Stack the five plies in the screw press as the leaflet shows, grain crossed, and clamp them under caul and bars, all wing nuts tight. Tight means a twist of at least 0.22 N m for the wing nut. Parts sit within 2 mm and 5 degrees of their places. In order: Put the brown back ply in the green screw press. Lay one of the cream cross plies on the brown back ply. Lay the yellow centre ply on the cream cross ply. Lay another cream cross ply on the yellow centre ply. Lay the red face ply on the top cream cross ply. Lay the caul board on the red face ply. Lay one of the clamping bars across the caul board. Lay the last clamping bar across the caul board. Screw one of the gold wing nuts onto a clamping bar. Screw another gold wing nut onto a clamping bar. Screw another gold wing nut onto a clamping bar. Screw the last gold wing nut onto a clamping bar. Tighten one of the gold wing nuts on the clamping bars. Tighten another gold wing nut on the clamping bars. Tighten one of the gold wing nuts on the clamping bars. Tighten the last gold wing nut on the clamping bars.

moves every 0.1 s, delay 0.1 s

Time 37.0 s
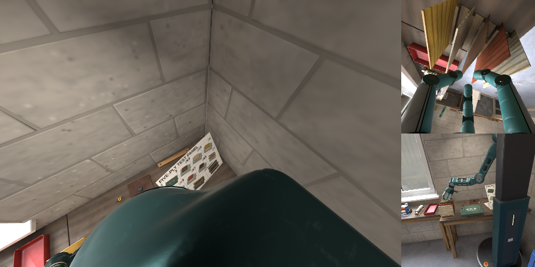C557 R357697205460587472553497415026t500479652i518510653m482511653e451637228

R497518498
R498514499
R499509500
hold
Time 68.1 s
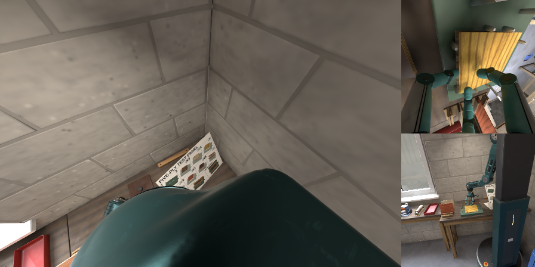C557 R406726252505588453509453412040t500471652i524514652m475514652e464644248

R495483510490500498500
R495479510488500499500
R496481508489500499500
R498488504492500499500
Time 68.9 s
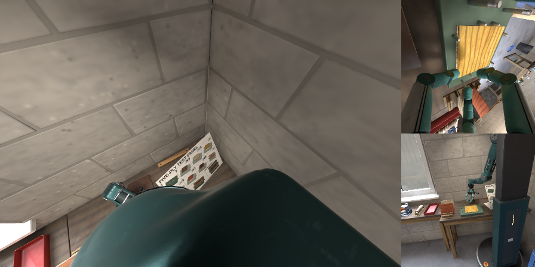C557 R403717256507578438508437423040t500472652i524514652m475514652e459642254

hold
R499499497501500505500t500504500i497498500m504498500
R497498492503499511500
R494498484506499518500t500504500i496498500m504498500
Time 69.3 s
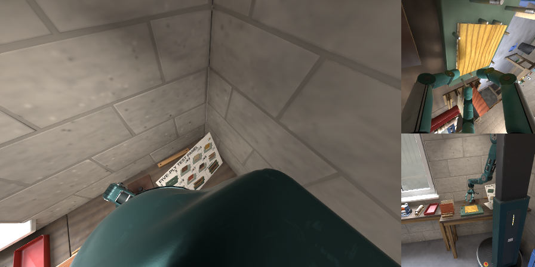C557 R403717254501579439513440421035t500475652i522513652m478513652e464644252

R490496477509499525500t500504500i496498500m504498500
R483494470510499530500t500502500i497498499m503498499
R476494464511499532500t500509496i488493494m513493494
R469495462510498532500t500501499i498499499m502499499
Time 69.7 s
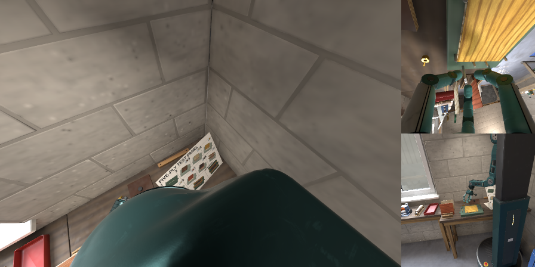C557 R394715242468582452535463414023t500479651i517510651m483510651e482648243

R463495463509497531500t500506498i492496497m508495497
R457498468507495528500t500496503i505503504m495503504
R455501473505494524500t500500501i499500500m501499500
R461505480502495517500t500496502i505503503m494503503
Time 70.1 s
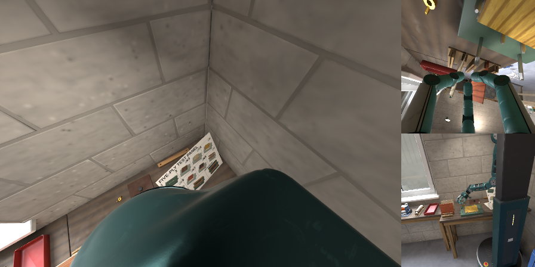C557 R376713229440568457551491414019t500480652i515509651m485508651e481648241

R469508486500496510500m496502501
R477509490500498504500
R484509492500499501500
R490507494
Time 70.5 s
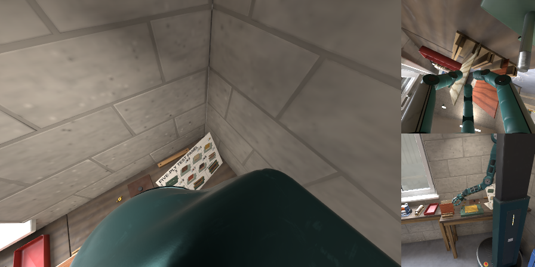C557 R365717223436562455555496417025t500479652i518510652m482511652e468645239

R495504496
R498502498
R499501499
hold
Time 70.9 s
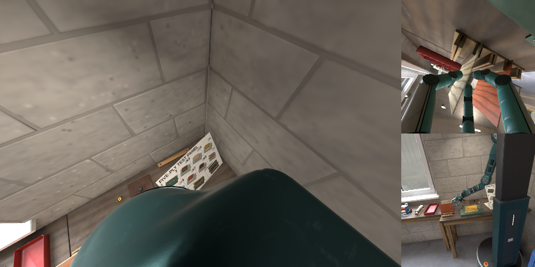C557 R364718222436562455555496417026t500479652i518510652m482511652e465644239

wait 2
Rt500505500i496498500m504498500
hold
Rt500505500i496497500m504498500
Rt500505500i495497500m504498500
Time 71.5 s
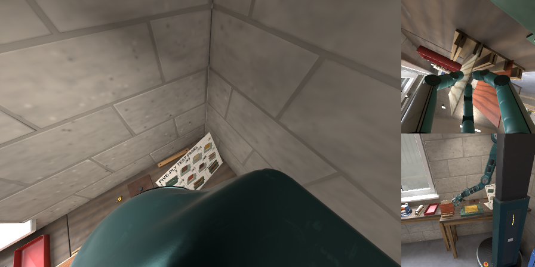C557 R364718222436562455555496417018t500483652i515509653m484509652e465644239

Rt500505500m504498500
Rt500505500i495497500m504498500
Rt500505500i495497500m504497500
Rt500505500i495497500m504497500
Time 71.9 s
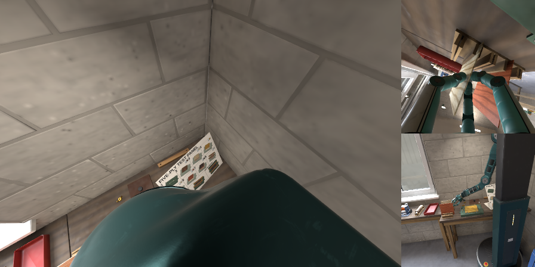C557 R364718222436562455555496417008t500488653i510506653m488507653e465644239

Rt500500499i499500500m505497500
Rt500499499i500500499m505497499
Rm506497499
Rt500512495i486492492m512493492
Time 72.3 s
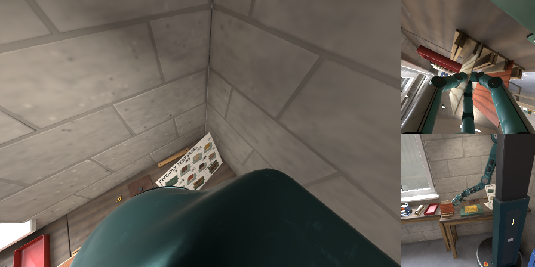C557 R364718222436562455555496417005t500487653i509505653m492504653e465644239

Rt500522489i475486483m522488483
Rt500528483i469482474m529484473
R500498501m528484475
R500495501
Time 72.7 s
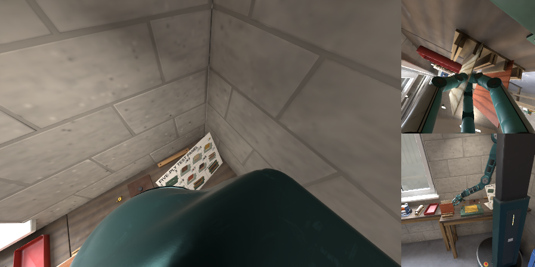C557 R364718222436562455555496417000t500490652i505503651m495503652e465645239

R500486501
R499475501
R499465502
R500459502
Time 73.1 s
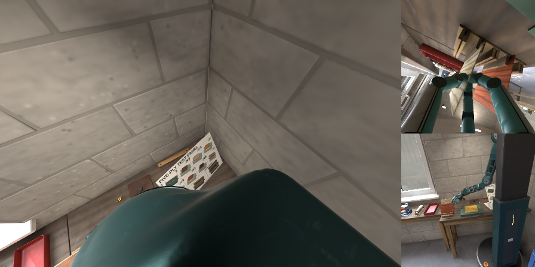C557 R363710223436562455555496416000t500490652i505503651m495503652e471646240

R506461505
R515469511
R527480519
R540490527
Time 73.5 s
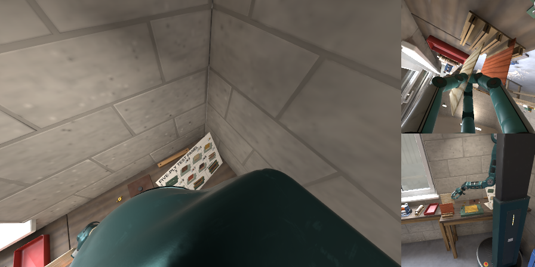C557 R368695226436562455555496417000t500490652i505503651m495503652e482648241

R548497532
R551499533
R542497526496502500500
R525493514490504500500
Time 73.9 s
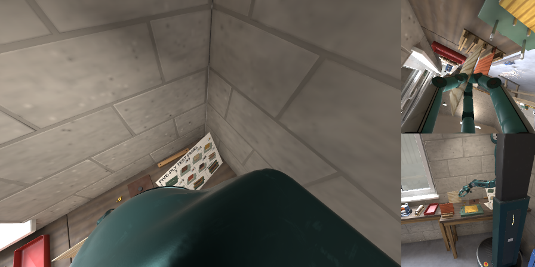C557 R388693240436562454555495416000t500490652i505503651m495503652e501648239

R504488498483506499500
R486484483475509498500
R478481476470513497500
R479481477468515496500
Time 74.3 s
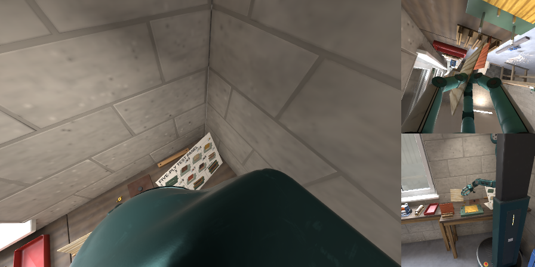C557 R388686237431548446544468416000t500490652i505503651m495503652e500648240

R485484480468516495500
R490487484469517494500
R495491489470518492500
R499495493471519491500
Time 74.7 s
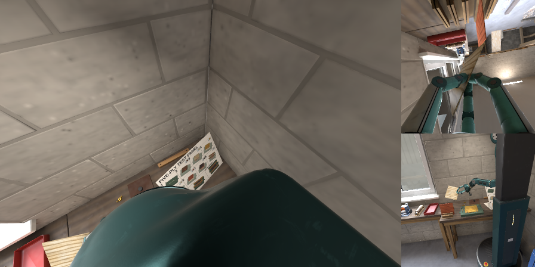C557 R382679229420528447520429432000t500490652i505503651m495503652e497648241

R504500496472520491500
R510504498472521491500
R516508501473522490500
R522512503474523489500
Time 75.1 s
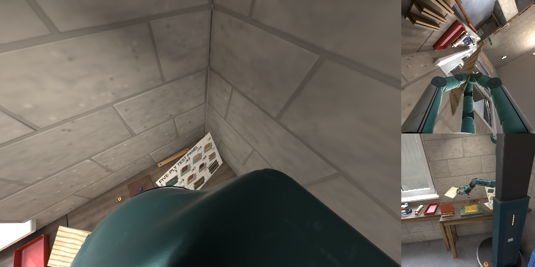C557 R385680228409520464492406467000t500490652i505503651m495503652e503648241

R528516504475523488500
R534520506476524488500
R539523507478525488500
R544525507479525487500
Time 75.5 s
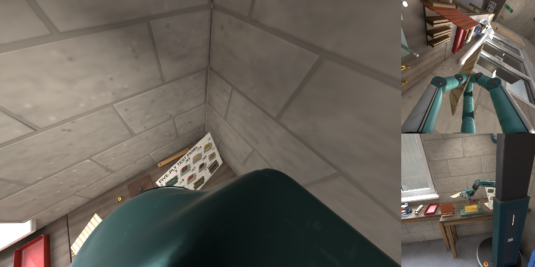C557 R398688230405528490471405509000t500490652i505503651m495503652e514645244

R548526507480523487500
R549526506483521488500
R541521505487517491500
R529515504492512494500
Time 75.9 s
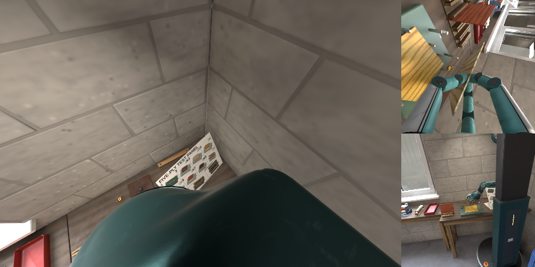C557 R418699234412546511463419545000t500490652i505503651m495503652e526640250

R516508502496507496500
R506503500
hold
hold
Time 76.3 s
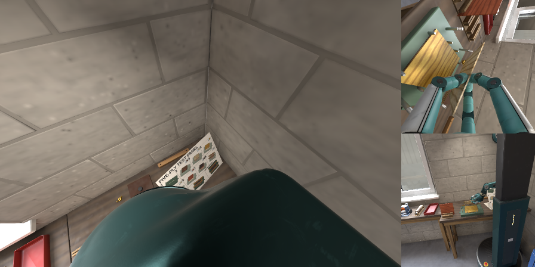C557 R425702235415551516464423553000t500490652i505503651m495503652e528639252

hold
R500500500499500500500
hold
hold
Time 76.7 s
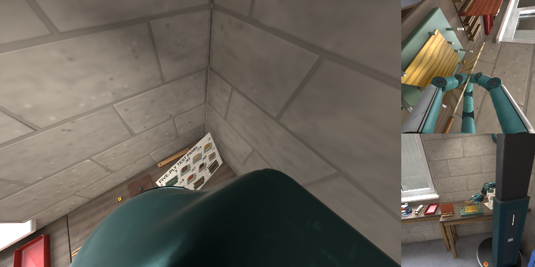C557 R425703235415551516464424554000t500490652i505503651m495503652e528639251

R500502501
R499504501
R499507501
R499510501
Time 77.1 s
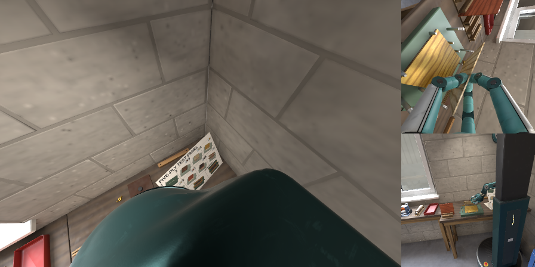C557 R424704235415551516464424554000t500490652i505503651m495503652e527640251

R499512501
R499512501500499500500
R499509500
R499505500
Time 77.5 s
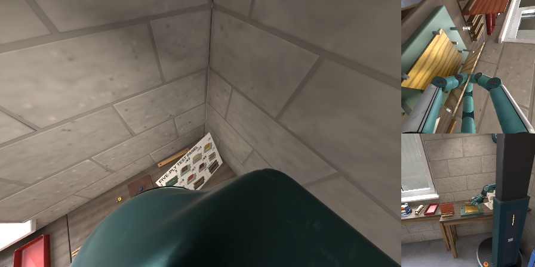C557 R424709235415551515464424553000t500490652i505503651m495503652e526640249

R500502500500500499500
hold
R500500500
hold
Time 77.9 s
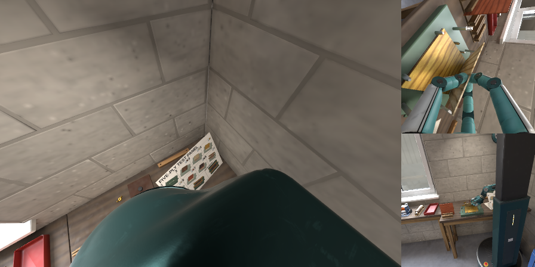C557 R424710235415551515463424553000t500490652i505503651m495503652e525641249

Rt500520489i478487483m522488483
R500501500500499499500t500507497i492495495m508495495
R500502499501499497500t500499500i501500500m499500500
R500504497502498494500t500499500
R499506496503497492500t500499499i501501499m499501499
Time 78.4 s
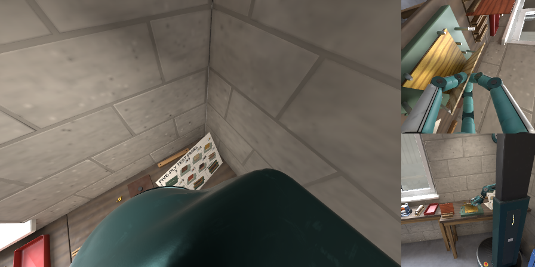C557 R424711235418555514459425552003t500488653i507504652m493504652e524641249

R499507496503496490500t500499499i501501499m498501499
R499509496504496488500t500495499i505503500m494503500
R499512495505495486500t500489499i511506501m489506501
R499514494505494484500t500484499i516509501m485508501
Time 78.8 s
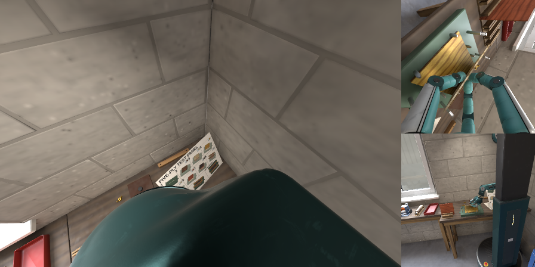C557 R424715233427568513443431544013t500482652i512507651m488507652e517644248

R499514494505494484500t500488500
R499514495505494484500m492504500
R498515495505494484500
R498515495505495484500
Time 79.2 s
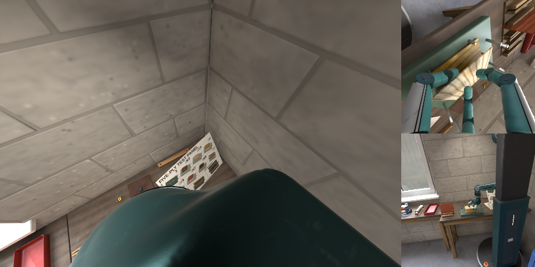C557 R424722230444582512424444533040t500470652i524514652m476514652e504647245

R499512495504496487500
R501507495503497492500
R503503495502499496500t500502500
R504501495t500503499i497498499m504498499
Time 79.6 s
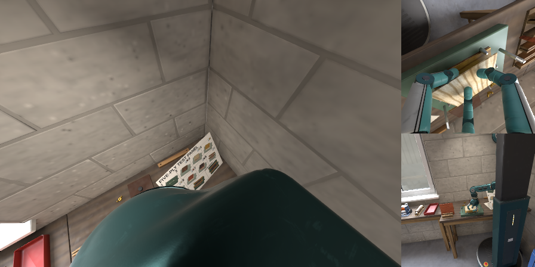C557 R425726228455588515416453527041t500470652i524514652m476514652e497648243

R504498495500500501500t500506498i493496497m508495497
R505494494501500503500t500506498i491495497m509495497
R506486493502500508500t500499501i503502501m497502501
R507480493503500511500
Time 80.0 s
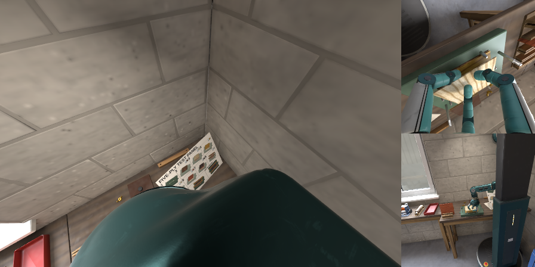C557 R427723226450585516419448526027t500476651i518510650m483510650e500648245

R507481494503500511500
R505485496503500509500
R502492498
R500498499500499502500
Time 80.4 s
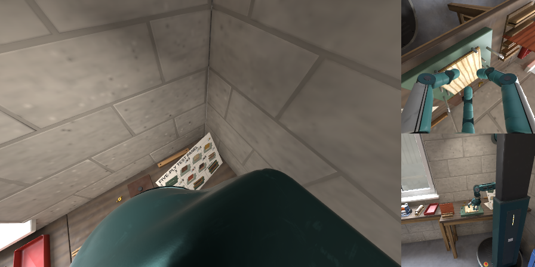C557 R428716224440578519426437524039t500472652i525514652m476514652e505647250

hold
R500500500500500500500
hold
R500500500
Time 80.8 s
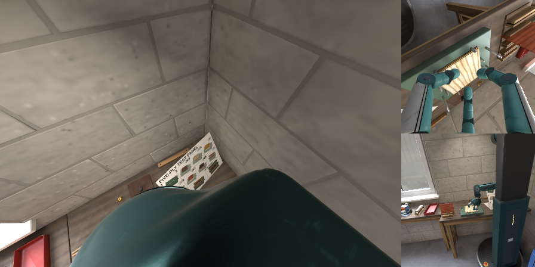C557 R429716224440578519426437523039t500472652i525514652m476514652e505647251

hold
hold
R498499499502496500500t500505500i497498500m504498500
R496497499505490501500
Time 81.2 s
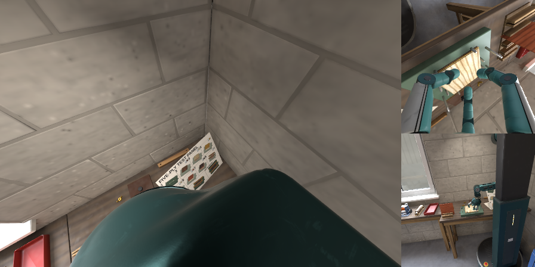C557 R428716224439577519426437521038t500473652i524514652m476514652e505647250

R493495497510482502500t500505500i497498500m504498500
R489493496514475503500t500503500i496498500m503498500
R484490495515471504500
R479488493516470505500t500504498i495497498m505497498
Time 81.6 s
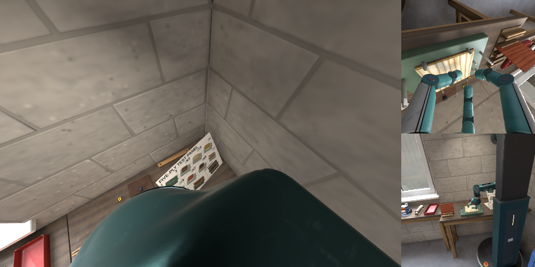C557 R423713222431572509428433483028t500478652i520512652m481511652e503647250

R474486491517470505500t500501500i499499500m501500500
R470484489517470505500t500502499i498499499m503498499
R465483487517470505500t500505498i494497497m506496497
R462483485518469505500t500499501i500500501m499501501
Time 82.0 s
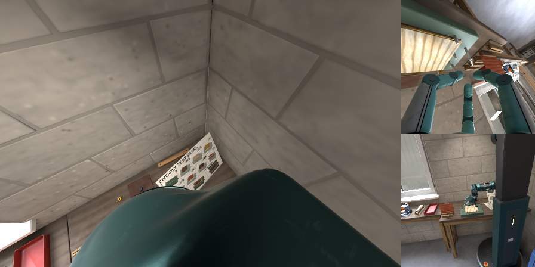C557 R410706216425566493452439438021t500481651i517510651m484509651e498648247

R460483484518469505500
R458484484518470505500
R457486483518470504500
R457488482518470503500
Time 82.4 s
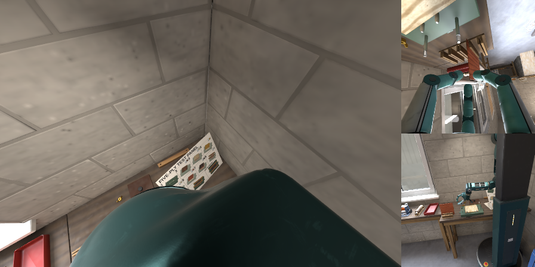C557 R391699209428565476492458410025t500479653i518510652m482510653e488648240

R457490482518470503500
R457492482518470502500
R458496481518471501500
R461500482516473501500
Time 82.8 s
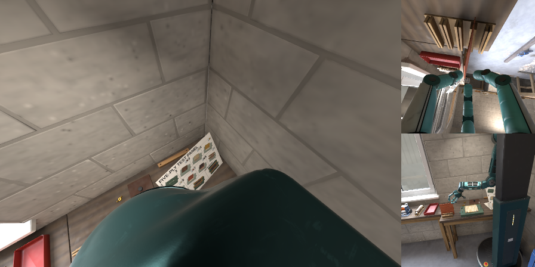C557 R373696200440572465535484408025t500479653i518510652m482510653e473646233

R470507486512480501500
R481512490508487501500
R490516494504493500500
R496517497
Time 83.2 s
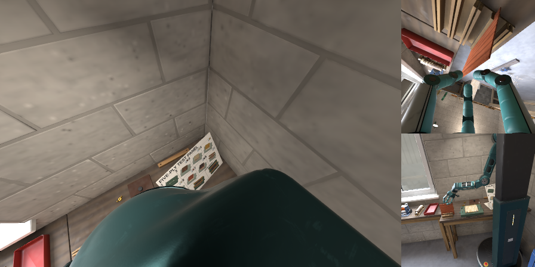C557 R363701196448577462555496417025t500479653i518510652m482510653e462643229

R498514498
R499509498
R500505499
hold
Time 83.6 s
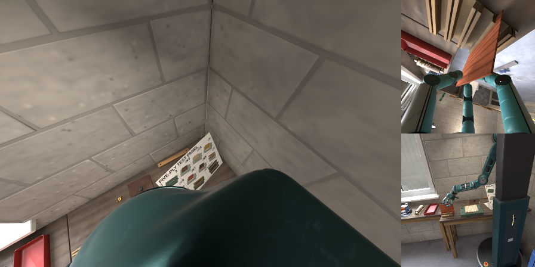C557 R363705195448576462555496417025t500479653i518510652m482510653e460642228

hold
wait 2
Rt500505500i496498500m505497500
hold
Rt500506500i496498500
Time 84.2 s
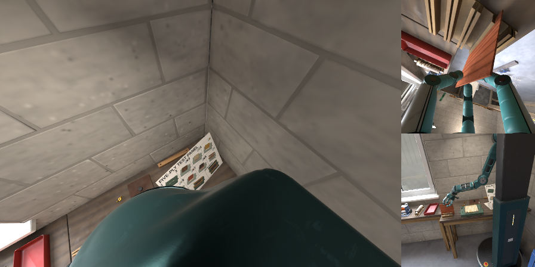C557 R363705195448576462555496417019t500483653i516509652m485509653e460642228

Rt500506500i496497500m505497500
Rt500505500i496498500m505497500
Rt500506500i496497500m505497500
Rt500506500i495497500m505497500
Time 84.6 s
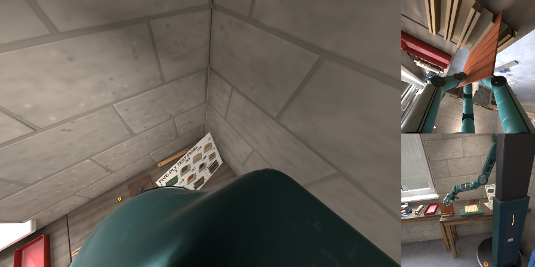C557 R362705195448576462555496417008t500489653i511507653m490506653e460642228

Rt500501499m506497499
Rt500502499i499499500m505497499
Rt500512493i488493492m513492491
Rt500523487i478487483m522487482
Rt500529482i472483476m529483474
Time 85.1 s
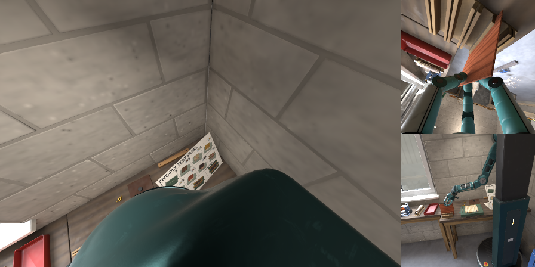C557 R363705195448576462555496417000t500490653i506504651m494503652e460642228

R500497500t500528482i475485479m527484477
R500494500
R500486501t500527483i476485480m526484477
R500474502i476485480m526484477
